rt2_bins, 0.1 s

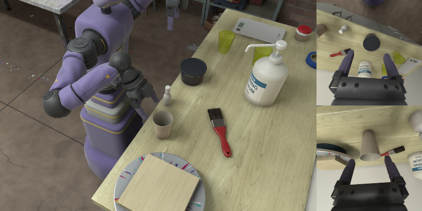R 365 -240 127, 50 0 -87, 0 100 0, 68. L 324 24 276, -1 0 -100, -15 99 0, 68. Camera 626 -724 801, -27 57 -77, 90 43 0

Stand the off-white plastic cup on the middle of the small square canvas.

0 132 128 122 128 119 128 0 128 128 128 128 128 128 0
